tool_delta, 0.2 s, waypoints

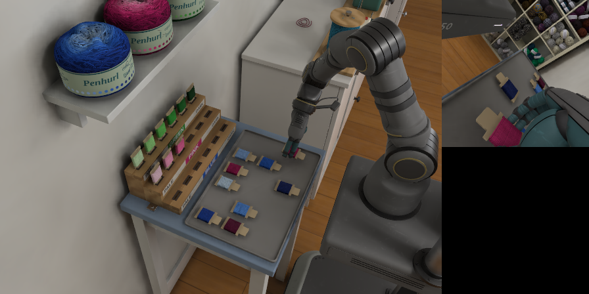R 199 874 790, -11 99 2, -43 -3 -90, 30, tips 13 18 104, 18 60 105, 4 60 105. Base. Camera 922, 0 74 68, 100 0 0

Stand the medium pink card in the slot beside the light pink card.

R454521474500476500485t500510498i500494499m500496499 B500500500
